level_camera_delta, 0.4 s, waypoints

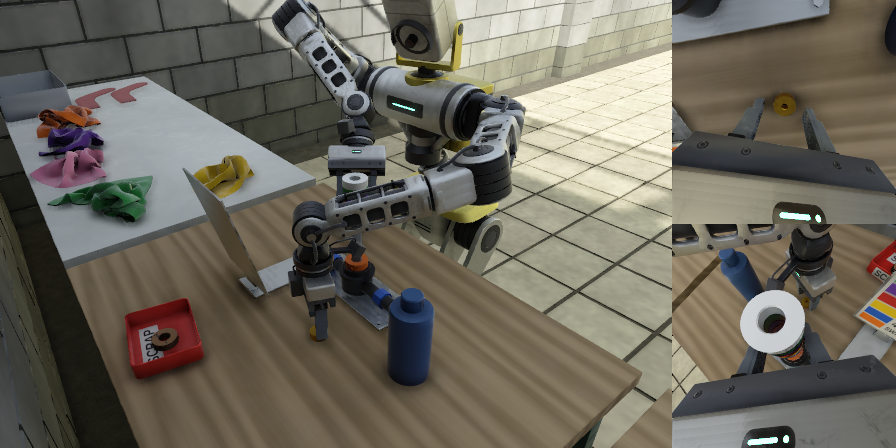R 24 449 819, -5 71 -70, -100 0 8, 46. L -52 609 680, 0 100 0, 25 0 -97, 54. Base. Camera 644, -2 51 86, 100 3 0

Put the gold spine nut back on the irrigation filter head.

R500532501500500500490 L500520499500500500500 B500500500
